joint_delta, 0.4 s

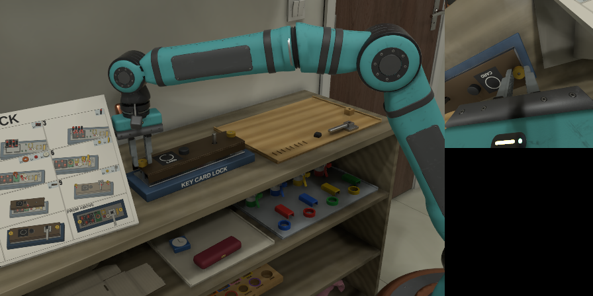R joints -27 23 76 0 81 56, 799 372 85, 0 0 -100, 50 87 0, 23. Base. Camera 33 1051 592, 54 -72 -43, -81 -59 -4

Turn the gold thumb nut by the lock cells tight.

R501500501500502683510 B500500500
